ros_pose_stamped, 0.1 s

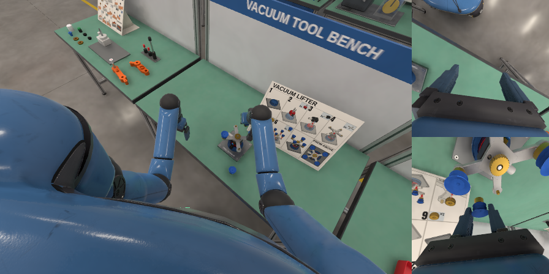R 652 40 148, 47 18 -86, -36 93 0, 36. L 460 336 120, 0 0 -100, 0 100 0, 94. Base. Camera 93 27 851, 47 20 -86, 39 -92 0
right_pose: {position: {x: 0.6516, y: 0.0398, z: 0.1484}, orientation: {x: -0.179, y: 0.948, z: 0.048, w: 0.259}}
right_gripper: {position: 0.0359}
left_pose: {position: {x: 0.4605, y: 0.3364, z: 0.1203}, orientation: {x: 0.000, y: -1.000, z: 0.000, w: 0.000}}
left_gripper: {position: 0.0940}
base: {forward: 0.0000, left: 0.0000, turn_left: 0.000}

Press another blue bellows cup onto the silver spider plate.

right_pose: {position: {x: 0.6415, y: 0.0733, z: 0.1493}, orientation: {x: -0.206, y: 0.944, z: 0.054, w: 0.253}}
right_gripper: {position: 0.0000}
left_pose: {position: {x: 0.4603, y: 0.3364, z: 0.1205}, orientation: {x: 0.000, y: -1.000, z: 0.000, w: 0.000}}
base: {forward: 0.0001, left: -0.0001, turn_left: 0.000}
